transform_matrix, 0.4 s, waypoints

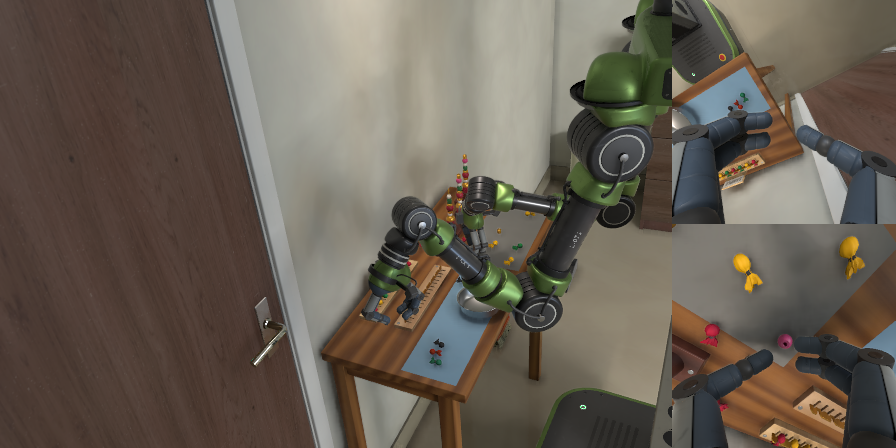R 485 -83 831, 0 0 -100, -71 70 0, 21, tips 0 -19 129, 12 18 131, -12 18 131. L 423 489 1030, -1 0 -100, 51 86 -1, 24, tips 0 21 130, 12 -20 131, -12 -20 131. Base. Camera -116 1335 1880, 52 -68 -51, -83 -53 -15
right matrix: -0.704 -0.710 0.000 0.485 -0.710 0.704 0.000 -0.083 0.000 0.000 -1.000 0.831; gripper: 0.021; thumb: 0.000 -0.019 0.129; index: 0.012 0.018 0.131; middle: -0.012 0.018 0.131
left matrix: -0.861 0.509 -0.008 0.423 0.509 0.861 -0.002 0.489 0.005 -0.006 -1.000 1.030; gripper: 0.024; thumb: 0.000 0.021 0.130; index: 0.012 -0.020 0.131; middle: -0.012 -0.020 0.131
base: 0.000 0.000 0.000

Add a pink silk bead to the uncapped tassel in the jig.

right matrix: -0.704 -0.710 0.000 0.485 -0.710 0.704 0.000 -0.084 -0.001 0.000 -1.000 0.799; gripper: 0.020
left matrix: -0.861 0.509 -0.008 0.424 0.509 0.861 -0.002 0.489 0.006 -0.005 -1.000 1.030
